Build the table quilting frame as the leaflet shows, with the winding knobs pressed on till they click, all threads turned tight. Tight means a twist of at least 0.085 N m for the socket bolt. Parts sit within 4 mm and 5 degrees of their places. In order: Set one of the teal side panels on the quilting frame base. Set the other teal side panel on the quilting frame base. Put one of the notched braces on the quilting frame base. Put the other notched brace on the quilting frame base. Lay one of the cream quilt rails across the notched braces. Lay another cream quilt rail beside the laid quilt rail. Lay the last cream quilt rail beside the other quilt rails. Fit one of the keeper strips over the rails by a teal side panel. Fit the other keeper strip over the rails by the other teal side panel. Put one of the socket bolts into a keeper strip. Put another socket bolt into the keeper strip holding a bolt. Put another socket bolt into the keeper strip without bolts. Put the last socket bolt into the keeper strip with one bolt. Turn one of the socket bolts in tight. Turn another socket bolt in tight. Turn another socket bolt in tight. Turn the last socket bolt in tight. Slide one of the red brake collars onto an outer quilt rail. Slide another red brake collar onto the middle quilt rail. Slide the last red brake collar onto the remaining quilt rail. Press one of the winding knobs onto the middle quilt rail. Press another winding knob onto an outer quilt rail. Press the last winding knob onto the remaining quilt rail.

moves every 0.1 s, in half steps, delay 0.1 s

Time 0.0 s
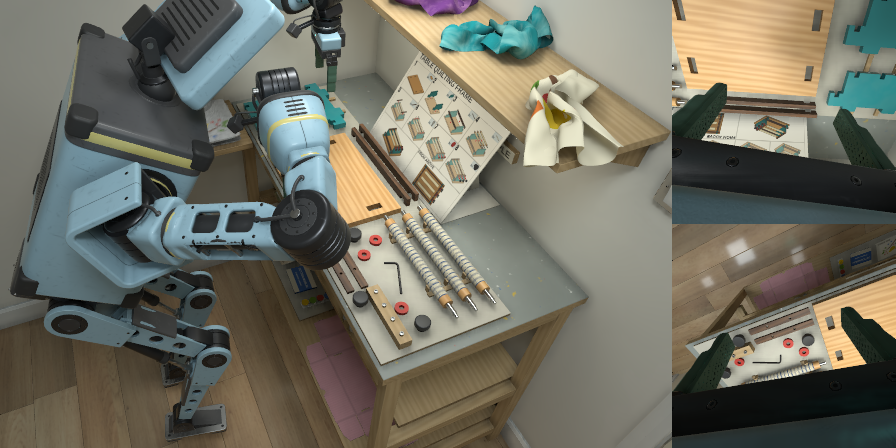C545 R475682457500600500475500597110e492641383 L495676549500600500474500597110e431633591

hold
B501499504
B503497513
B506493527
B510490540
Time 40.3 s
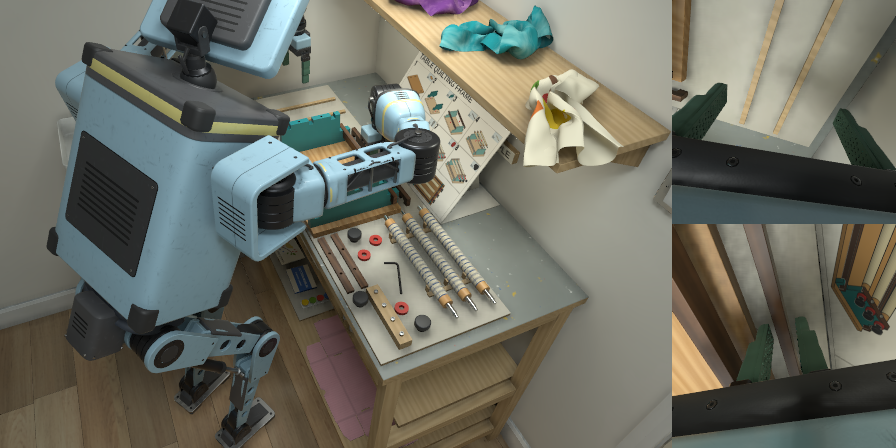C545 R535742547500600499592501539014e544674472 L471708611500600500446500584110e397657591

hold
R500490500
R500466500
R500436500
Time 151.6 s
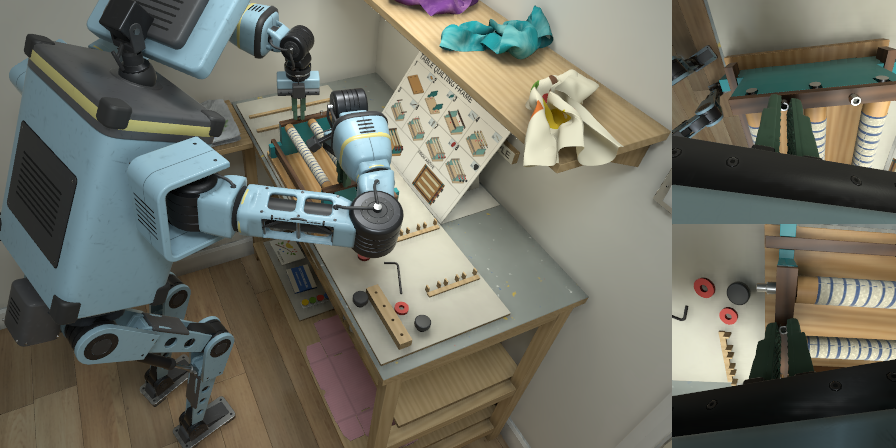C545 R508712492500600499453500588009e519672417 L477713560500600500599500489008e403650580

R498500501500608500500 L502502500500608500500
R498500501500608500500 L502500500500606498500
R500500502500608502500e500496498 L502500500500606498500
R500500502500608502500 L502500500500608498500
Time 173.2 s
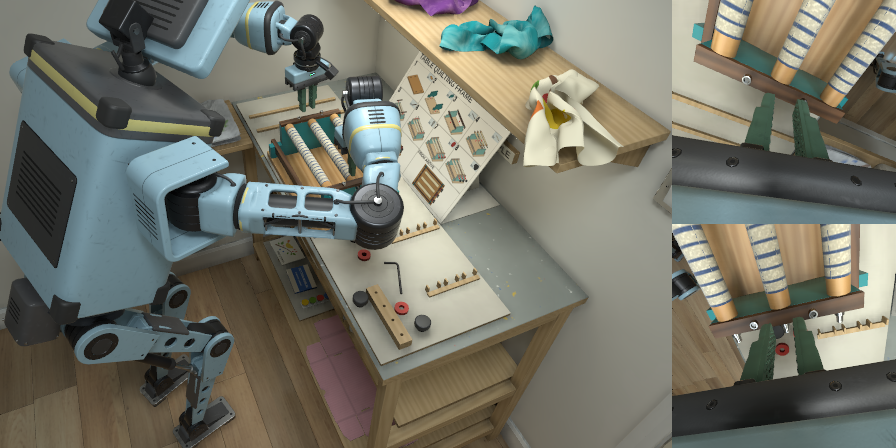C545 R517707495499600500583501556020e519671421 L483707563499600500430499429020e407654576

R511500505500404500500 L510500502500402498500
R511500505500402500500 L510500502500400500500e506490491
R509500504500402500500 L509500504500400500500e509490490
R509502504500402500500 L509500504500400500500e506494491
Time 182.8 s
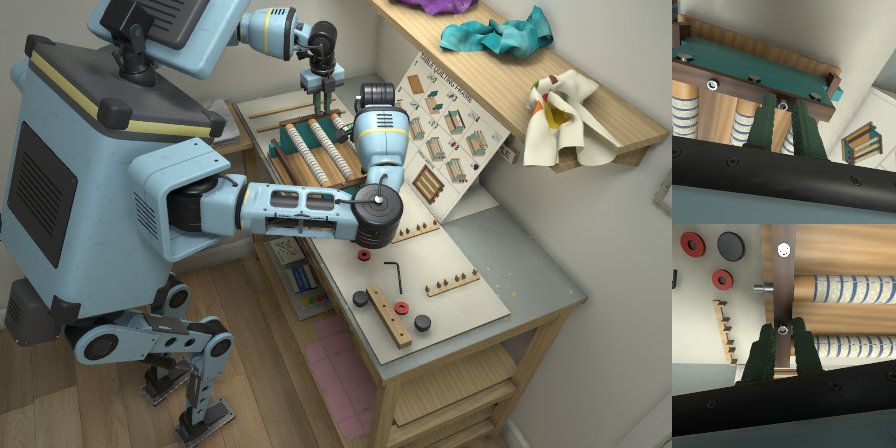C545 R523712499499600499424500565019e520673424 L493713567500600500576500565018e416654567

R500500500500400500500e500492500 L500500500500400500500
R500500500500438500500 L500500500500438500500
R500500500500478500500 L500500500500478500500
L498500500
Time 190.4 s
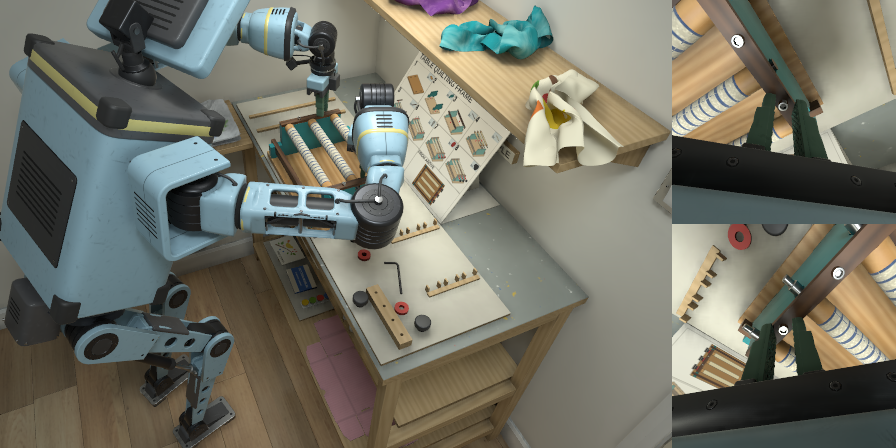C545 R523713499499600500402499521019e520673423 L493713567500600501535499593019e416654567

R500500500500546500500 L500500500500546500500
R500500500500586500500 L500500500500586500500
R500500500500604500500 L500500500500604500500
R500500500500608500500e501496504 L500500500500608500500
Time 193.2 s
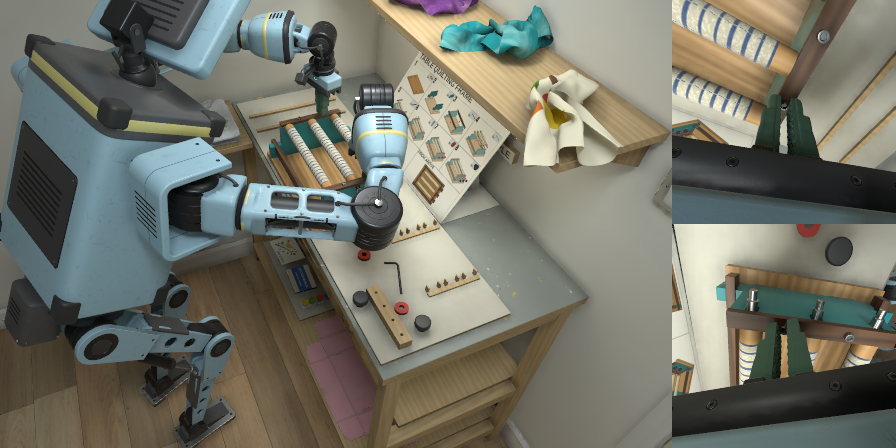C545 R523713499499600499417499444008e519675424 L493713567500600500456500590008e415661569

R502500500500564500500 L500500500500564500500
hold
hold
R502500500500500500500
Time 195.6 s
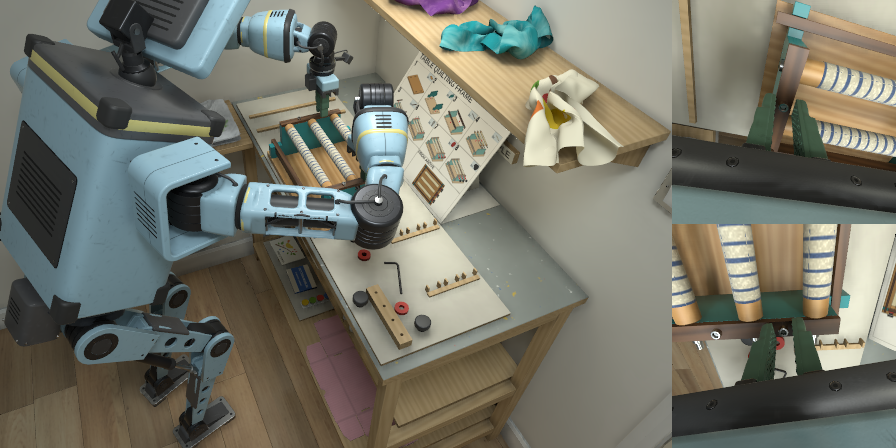C545 R523713499499600499570501571018e520674424 L493713567500600500560500420018e415657568

R500500500502392500500 L500500500500394500500
R500500500502392500500 L500500500500392500500
R500500498500392500500e500492498 L500500500500392498500
R500500500500392500500 L500500500500392498500
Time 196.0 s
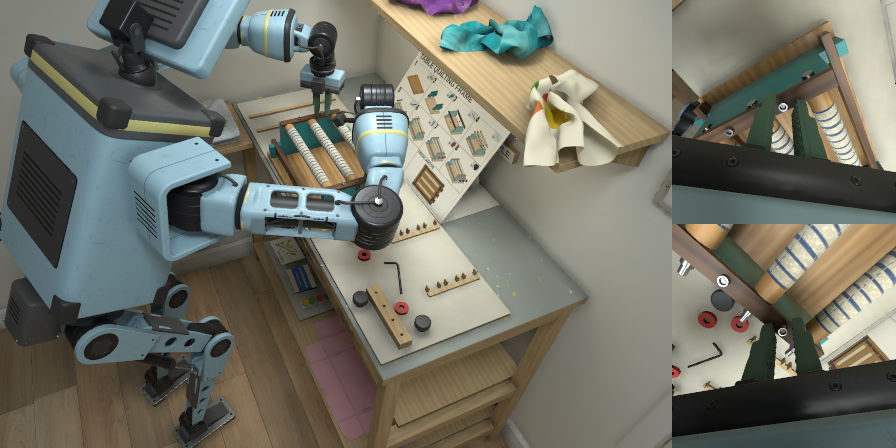C545 R523713499499600499496500600018e520673424 L493713567500600501599500489018e415656568

R500498500500392500500 L500500502498392500500e499488498
R500500500500392500500 L500500500498392500500
R500500500500390500500 L500498500500392500500
R500500502500390500500 L500500500500394500500
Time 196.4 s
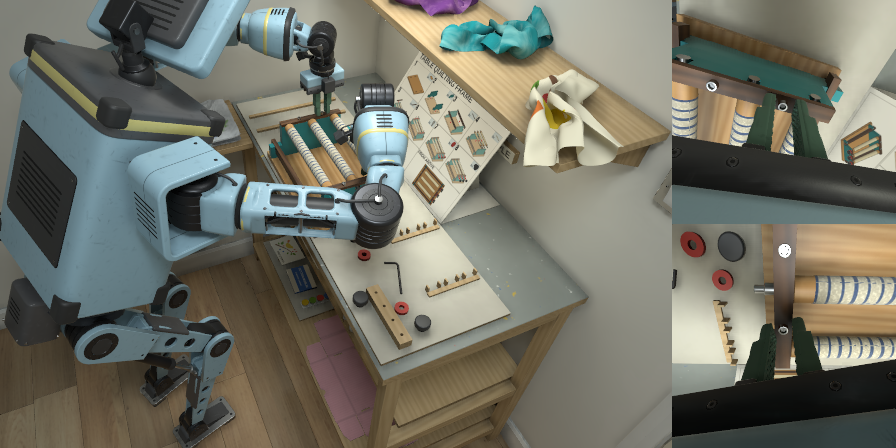C545 R523713499499600499424500565018e520673424 L493713567500600501576499565018e415654567

R500500502500398500500 L500500500500400500500
R500500500500438500500 L500500500498436500500
L500500500
R500500498500498500500
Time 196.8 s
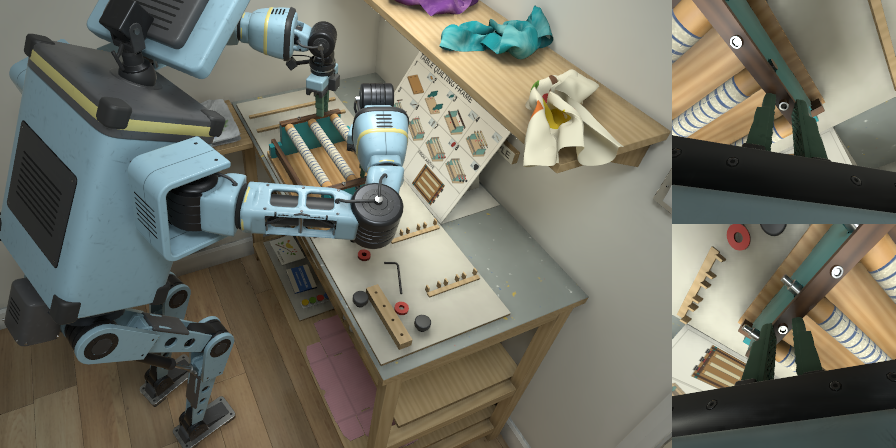C545 R523713499499600499402499522018e520673424 L493713567500600500537500593018e415654567

R500500500500500500500
hold
R500500500500508500482 L500500500500508500481
R500500500500546500500 L500500500500546500500
R500500500500586500500 L500500500502586500500
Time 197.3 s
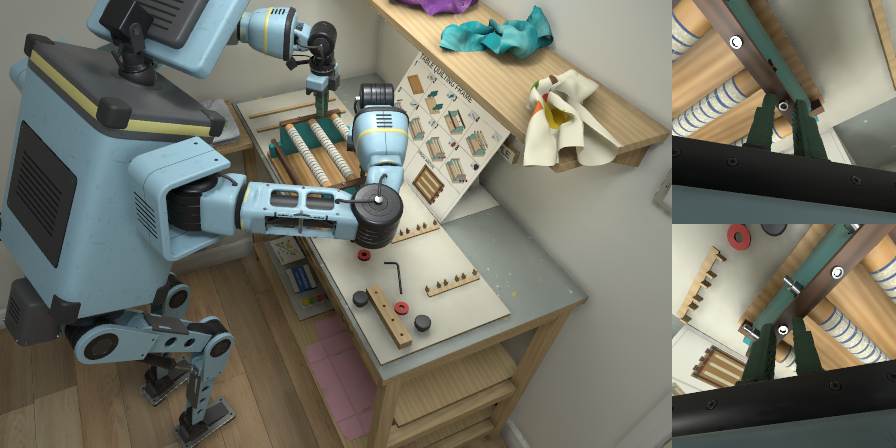C545 R523713499499600499404500529010e520673424 L493713567500600500543500590010e415654567

R500500500500604500500e500494498 L500500500502604500500
R500500500500608500500 L500500500500608500500
R500500500500608500500 L500500500500608500500
R500500502500608500500 L502500500500608500500
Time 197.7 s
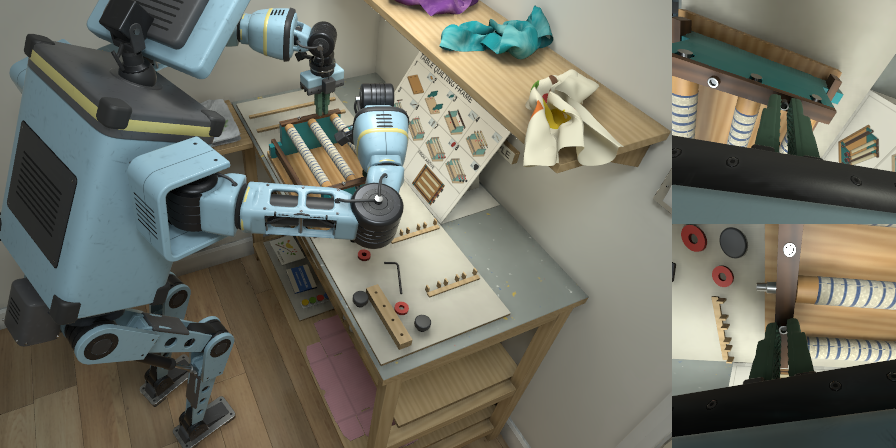C545 R524713499500600499452500588009e520673423 L493713567500600500594500534009e415655568

R498500501500608500500 L502500500502608500500
R498500501500608500500 L502500500502606499500
R500500502500608500500 L502500500500606498500
R500500502501608502500e500496498 L504500501500608500500
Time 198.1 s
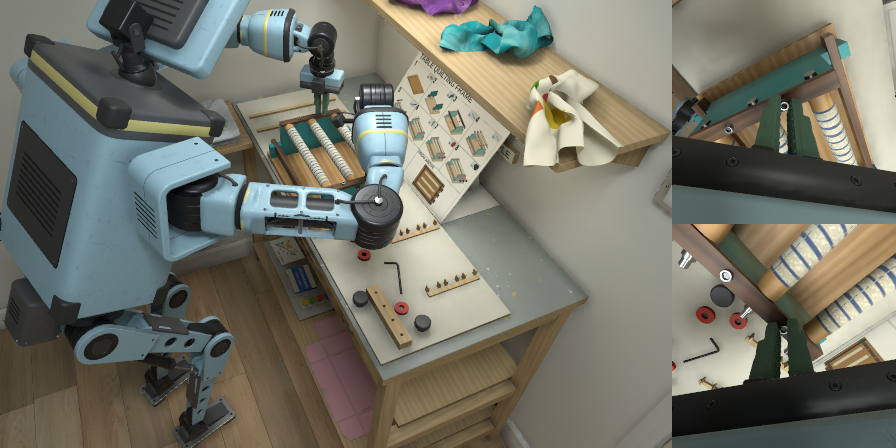C545 R523713498500600499531501595009e520674424 L492713567500600501589500455009e415657568

R500500502502608500500 L504500501500608500500
R500500502500608500500 L504500499500608498500
R500500502500608500500 L504500499500608498500
R500500502500610500500 L504500499500610500500
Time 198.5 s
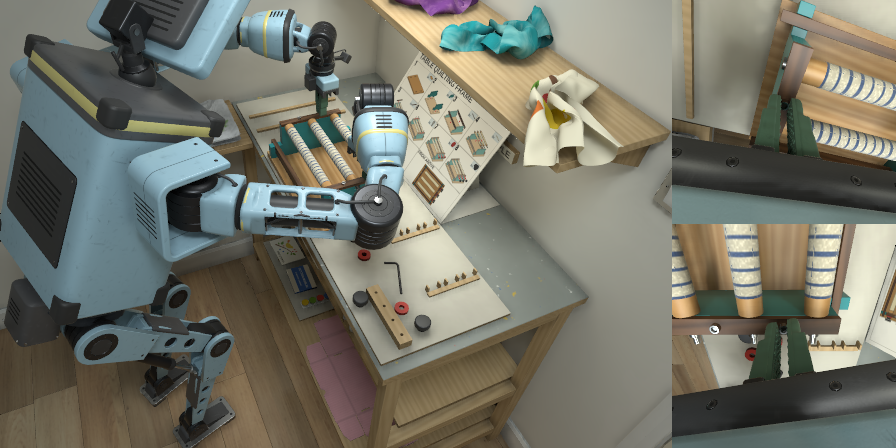C545 R523713498499600499591501542009e520674424 L492713567500600500528500404009e415658568

R501500502502608500500 L504500499500608500500
R501500502502608500500 L504500499500608498500
R501500502500608498500e500496500 L504500499500608498500
R501500502500608498500 L505500497500608500500
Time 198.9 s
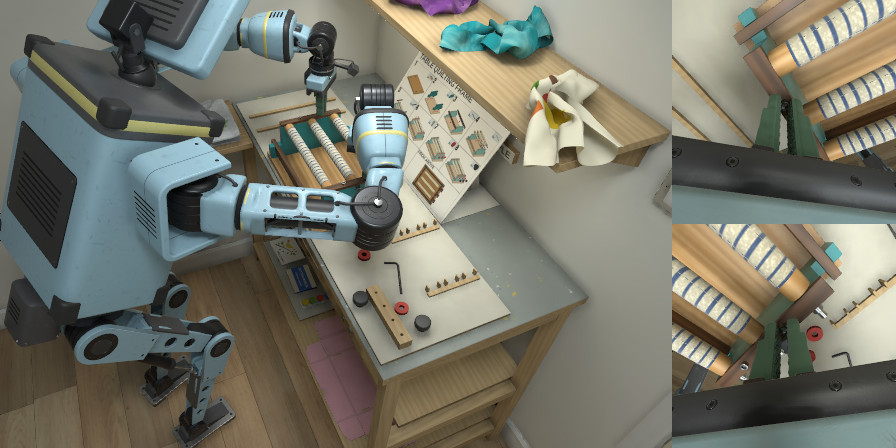C545 R523713498499600499592501462009e519674424 L492714567500600501449500414009e415659568

R501500502500608500500 L503500497500608500500
R501500502500610500500 L503500497500608500500
R503500503500610500500 L503500497498610500500
R503500503500608498500 L503500497498608500500
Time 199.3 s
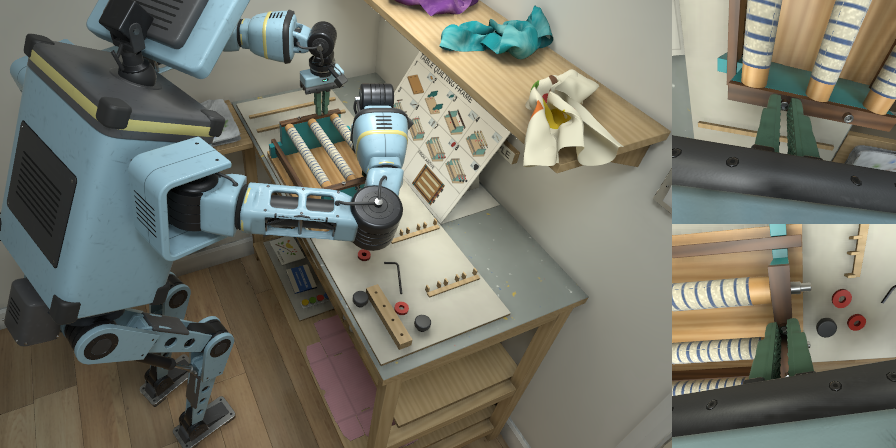C545 R523713498499600499535499406009e519675424 L492714567500600501402500479009e415660568

R503500503500608498500e500496498 L503500497500608500500
R504500501500608498500 L501500496500608500500
R504500501500608498500 L500500498500608500500
R502500500500610500500 L500500498500608500500
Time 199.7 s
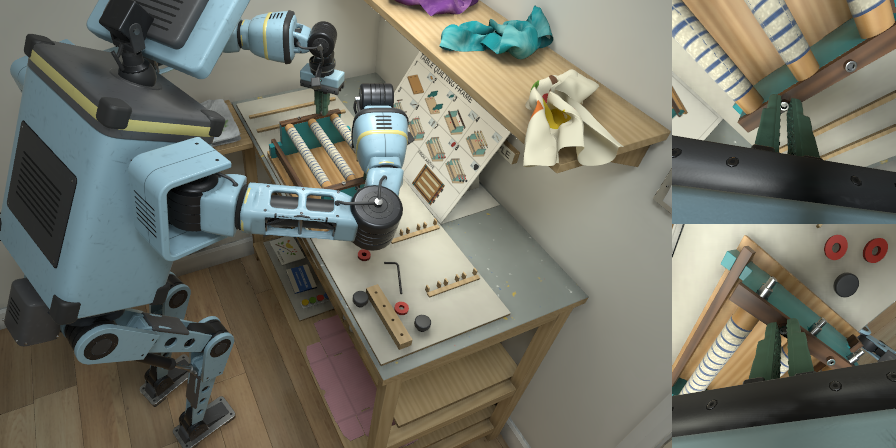C545 R523713499499600499455499411009e519675424 L493714567500600500418500557009e415660568

R502500500500608500500 L500500498500608500500
R502500500500600500500 L500500498500600500500
R502500500500564500500 L500500500500562500500
L500500500500522500500
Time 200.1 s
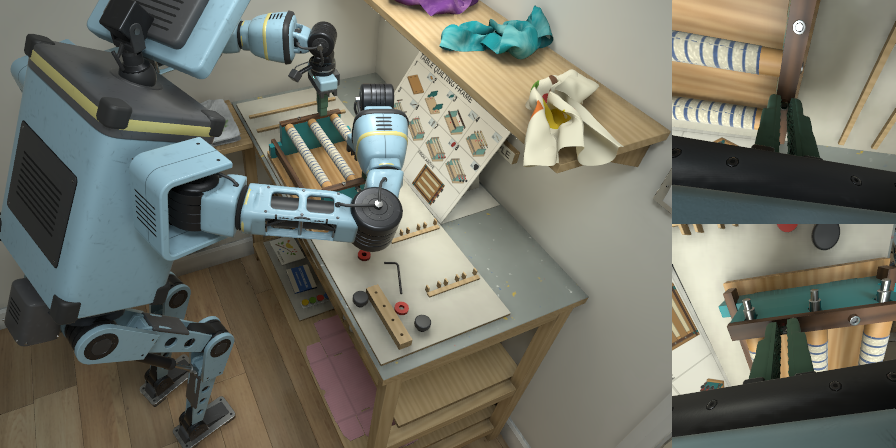C545 R523713499499600500406499466009e519676424 L493714567500600500479500598009e415661569

hold
hold
R500500500500454500510e500492500 L500500500500454500510e502490500
R500500500500410500509 L500500500500410500509
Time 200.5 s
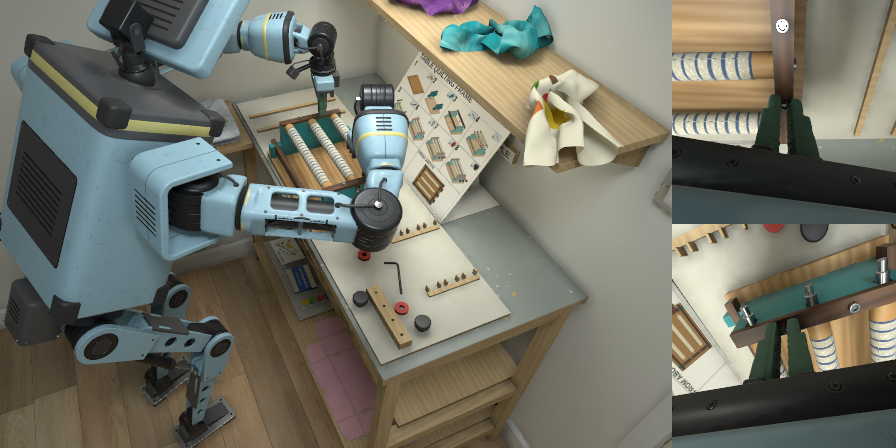C545 R523713499499600500406499465009e519675424 L493714567500600500478500598009e415660568

R500500500500394500500 L500498500500394500500
R500502500500392500500 L500498500500392500500
R500500500500392500500 L500500500498392500500
R500500500500392500500 L500500500498392500500
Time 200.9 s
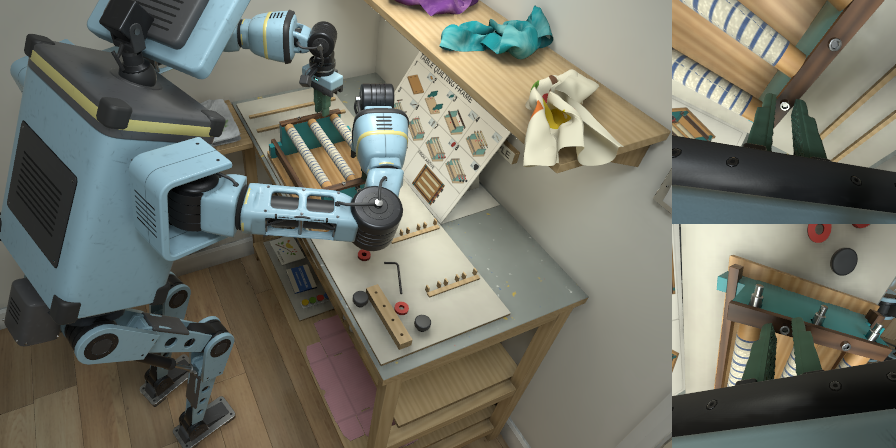C545 R523713499499600499460499408018e519675424 L493713567500600501415500552018e415659568

R500500500500392500500 L500500500498392500500
R500500500500390500500e500492498 L500500500500392500500
R500500500502392500500 L500500500500392500500
R500500500502392500500 L500500500498392500500
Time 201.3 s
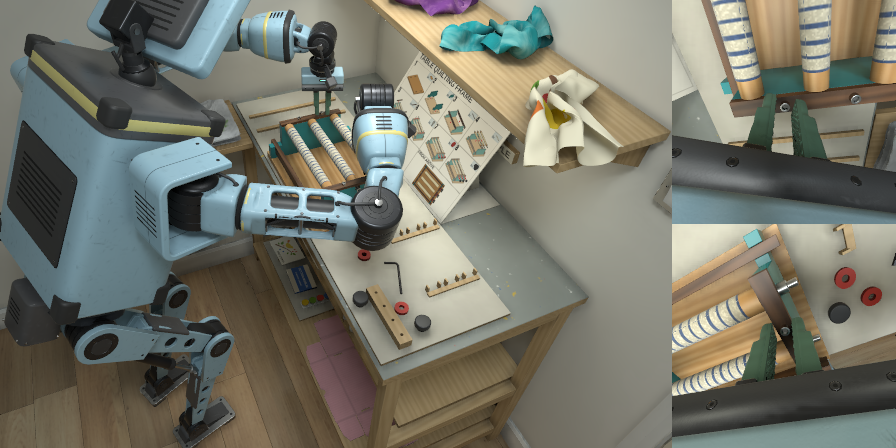C545 R523713499499600499540499408018e519674424 L493713567500600500404500474018e415659568

R500500500500392500500 L500500500498392500500
R500500500500392500500 L500500500500392500500
R500500500500392500500 L500500500500394500500
R500500500500392500500 L500500500500394500500
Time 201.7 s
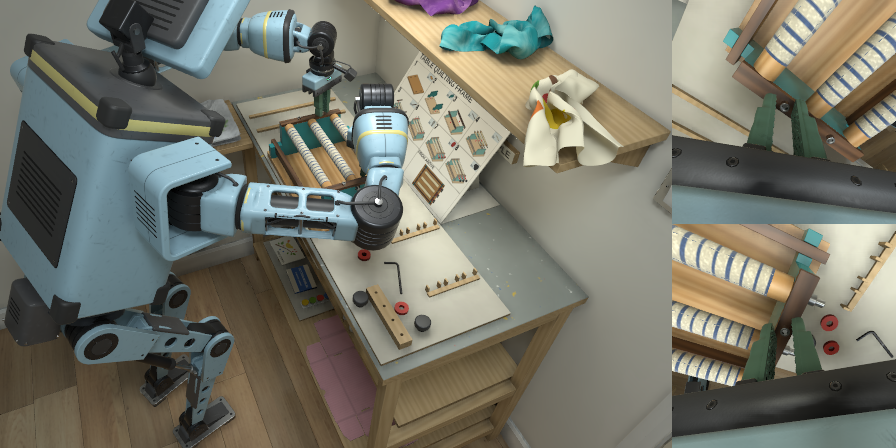C545 R523713499499600499594500466018e519674424 L493713567500600500454500411018e415658568

R500500500500392500500e500492498 L500500500498392500500
R500500500500392500500 L500500500498392500500
R500498500500392500500 L500500500500392500500
R500500500500392500500 L500500500500392500500
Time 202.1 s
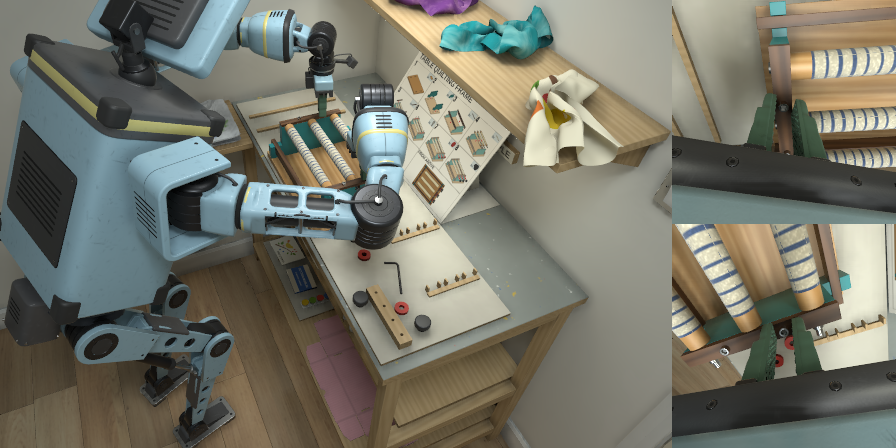C545 R523713499500600499589501546018e520673424 L493713567501600500533500406018e415658568

R500500500500392500500 L500500500500392500500e503488497
R500500500500390502500 L500500500500392500500
R500500500500392502500 L500500500500392500500
R500502500500392500500 L500500500498392500500
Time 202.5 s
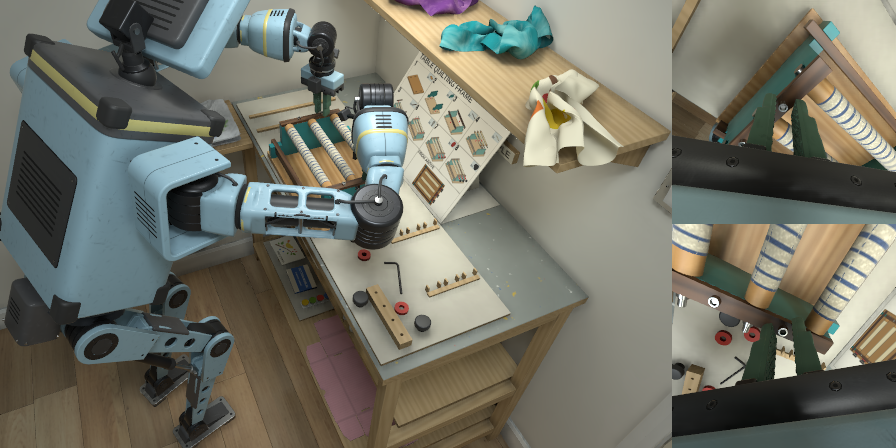C545 R523713499499600499526501597018e520674424 L493714567501600501591500459018e415656568

R500500500500392500500 L500500500498392500500
R500500500500392500500e500492498 L500500500500392500500
R500500500500392500500 L500500500500392500500
R500500498500392500500 L500500500500392500500
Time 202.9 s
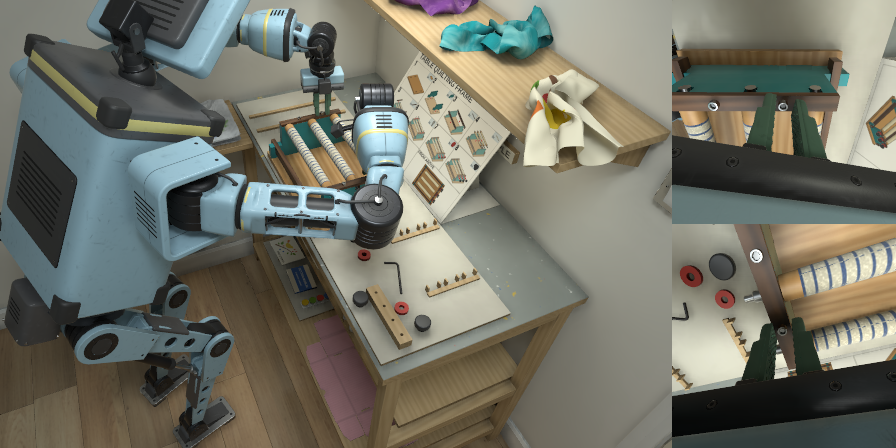C545 R523713499500600499447501585018e520673424 L493714567501600501592499539018e415655567

R500500500500392500500 L500500500498394500500
R500500500500400500500 L500500500498400500500
R500500500500438500500 L500500502500438500500
R500500500500478500500 L500500500500478500500
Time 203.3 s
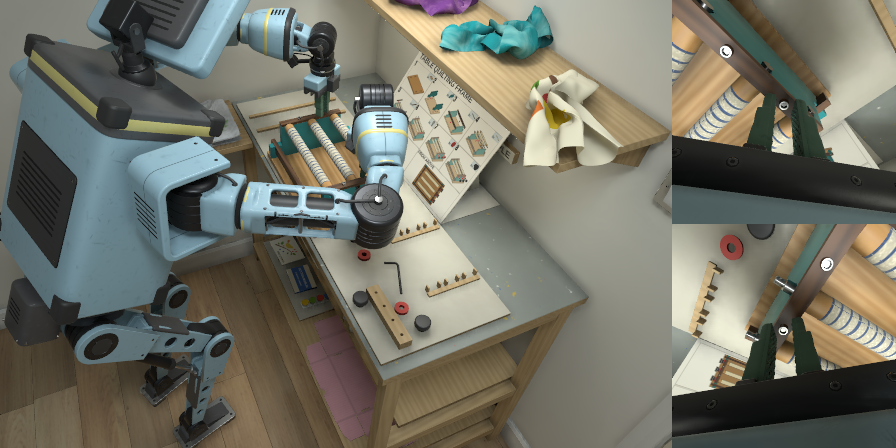C545 R523713499500600499403500526018e520673424 L493714567500600501540499592018e415654567

hold
hold
R500500500500546500482 L498500500500546500482
R500500500500592500500 L500500500500592500500
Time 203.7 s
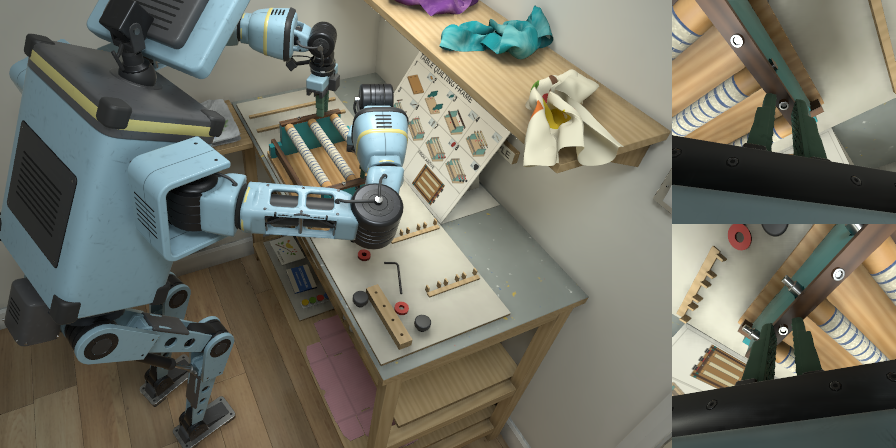C545 R523713499500600499403500526016e520673424 L493714567500600501540499591018e415654567

R500500500500608500500e500494498 L500500500502608500500
R500500500500608500500 L500500500502608500500
R500500500500608500500 L500500500500608500500
R500500502500608500500 L501500502500608500500
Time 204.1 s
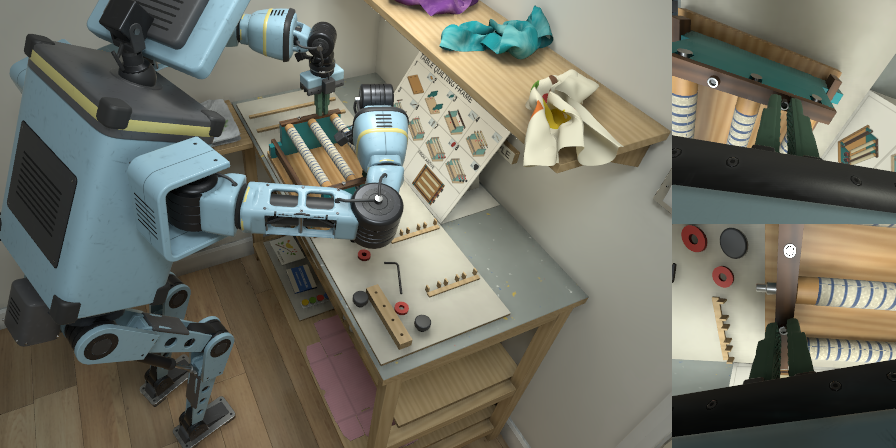C545 R523713499500600499452501588009e520673424 L492713567500600500594500534008e415656568

R500500502502608500500 L501500502502608500500
R500500500502610500500 L502500500502608500500
R500500500500608500500 L502500500502608499500
R500500502500608500500e500496500 L504500501500608498500
